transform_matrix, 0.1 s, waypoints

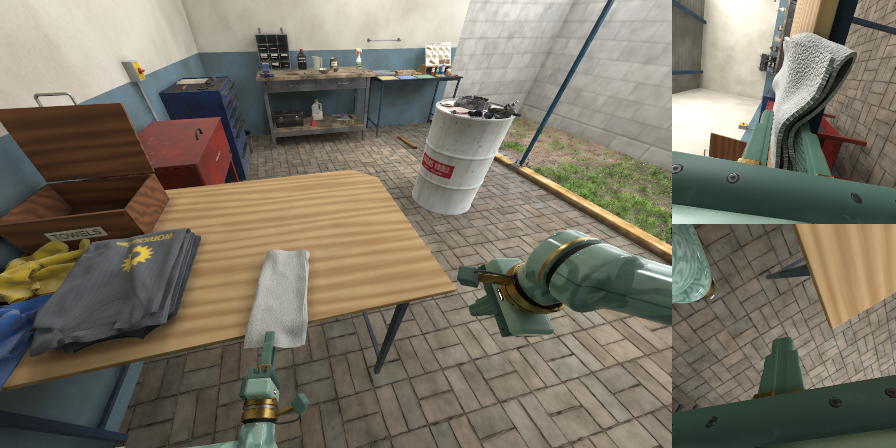R 358 -274 975, 26 2 -96, 96 -1 26, 0. L 366 159 809, 100 6 0, 0 1 -100, 24. Base. Head 0 42. Camera 147 0 1387, 74 0 -67, 0 -100 0
right matrix: 0.001 0.965 0.263 0.358 1.000 -0.006 0.019 -0.274 0.020 0.263 -0.965 0.975; gripper: 0.000
left matrix: 0.062 -0.002 0.998 0.366 -0.998 0.008 0.062 0.159 -0.008 -1.000 -0.001 0.809; gripper: 0.024
base: 0.000 0.000 0.000
head: -0.001 0.732

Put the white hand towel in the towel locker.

right matrix: 0.001 0.965 0.263 0.359 1.000 -0.006 0.019 -0.274 0.021 0.263 -0.965 0.975
left matrix: 0.063 0.000 0.998 0.366 -0.998 0.008 0.063 0.159 -0.008 -1.000 0.001 0.807; gripper: 0.016
head: -0.015 0.736
